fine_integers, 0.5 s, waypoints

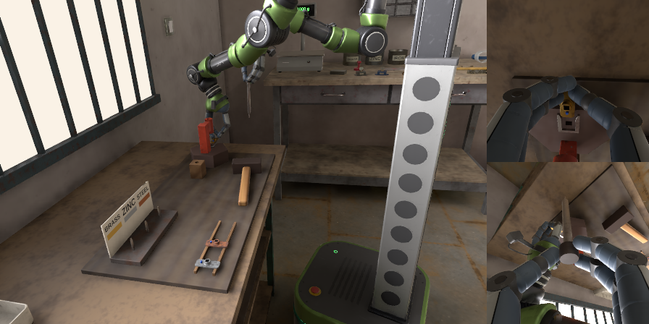R 459 56 1074, 13 37 -92, -93 36 2, 13, tips 0 -16 144, 12 14 146, -12 13 146. L 558 147 876, 4 12 -99, -97 -22 -7, 0, tips 0 9 144, 12 0 143, -12 -11 148. Base. Camera -171 1097 1300, 50 -76 -42, -85 -52 -6
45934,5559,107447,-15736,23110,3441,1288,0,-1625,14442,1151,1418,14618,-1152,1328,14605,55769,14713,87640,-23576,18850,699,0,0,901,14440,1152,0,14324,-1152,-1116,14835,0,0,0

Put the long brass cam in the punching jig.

45950,5591,107448,-15738,23112,3434,0,0,-665,14072,1152,565,14325,-1151,523,14307,55027,17073,87640,-23569,18869,713,0,0,-167,13950,1151,151,14252,-1152,194,14296,31,-24,-3
